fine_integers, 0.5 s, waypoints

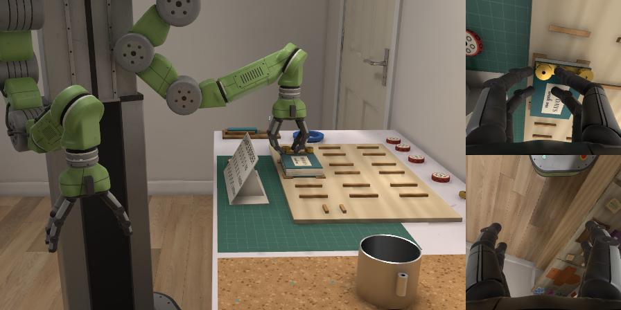R 404 -140 30, 0 0 -100, 0 100 0, 126, tips 18 -74 147, 18 74 147, -18 74 147, -18 -74 147. L 191 478 62, 0 0 -100, 34 94 0, 31, tips 19 24 147, 18 -24 147, -18 -22 146, -18 22 146. Base. Camera 1339 -315 490, -84 45 -31, 47 88 0
40430,-13993,3009,13,31413,13,12610,1843,-7385,14667,1842,7367,14673,-1842,7366,14673,-1842,-7366,14673,19059,47802,6201,-5351,-30949,-13,3131,1872,2375,14690,1842,-2355,14659,-1842,-2183,14639,-1842,2158,14605,0,0,0

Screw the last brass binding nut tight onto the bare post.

40432,-13969,3001,10,31408,14,12610,1843,-7381,14668,1842,7362,14674,-1842,7362,14675,-1842,-7362,14675,18469,49640,6231,11949,-29021,16,3163,1873,2385,14688,1842,-2324,14661,-1842,-2351,14682,-1842,2266,14689,-2,-5,0
